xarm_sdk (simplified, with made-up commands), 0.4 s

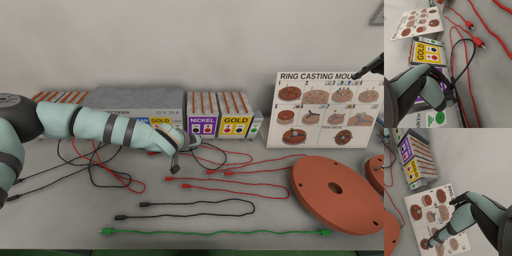R 470 -410 343, 11 -27 -96, 93 36 0, 61, tips 13 -11 103, 13 89 104, 5 37 63. L 530 7 52, 41 19 -89, -43 90 0, 2, tips 13 -27 90, 16 -45 93, 6 -38 52. Base. Head 0 34. Camera 183 -1 507, 70 0 -72, 0 -100 0
right.set_servo_cartesian([470.3, -410.2, 343.1, 180.0, 17.0, 111.3])
right.set_gripper_position(642)
right.move_thumb(12.8, -10.6, 103.2)
right.move_index(13.0, 88.9, 103.9)
right.move_middle(5.0, 36.8, 62.5)
left.set_servo_cartesian([529.7, 7.3, 52.2, -179.9, 27.3, -154.6])
left.set_gripper_position(24)
left.move_thumb(13.3, -26.8, 90.3)
left.move_index(15.8, -45.0, 93.0)
left.move_middle(5.6, -38.4, 51.7)
base.move(0.0, 0.0, 0.0)
head.move(0.0, 34.4)

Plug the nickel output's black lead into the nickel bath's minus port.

right.set_servo_cartesian([470.8, -410.2, 342.8, 180.0, 17.0, 111.3])
right.set_gripper_position(638)
right.move_thumb(12.6, -10.3, 103.3)
right.move_index(13.4, 89.0, 104.2)
right.move_middle(4.8, 36.4, 63.2)
left.set_servo_cartesian([515.5, -13.7, 54.5, -180.0, 25.9, -175.8])
left.set_gripper_position(0)
left.move_thumb(18.0, -50.6, 74.3)
left.move_index(22.1, -20.8, 70.5)
left.move_middle(5.6, -38.3, 52.6)
base.move(0.0, -0.1, 0.0)
